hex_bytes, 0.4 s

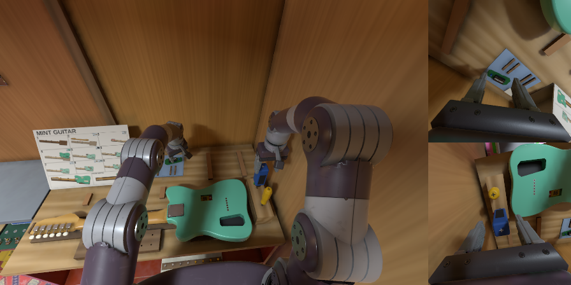R 197 552 429, 0 100 1, -99 0 -10, 66. L -182 684 604, -10 97 23, -82 5 -56, 54. Base. Camera 807, 0 70 72, 100 0 0

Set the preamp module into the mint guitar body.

8008047FF8008008004BC550850AB18B970DB9D6BD800800800
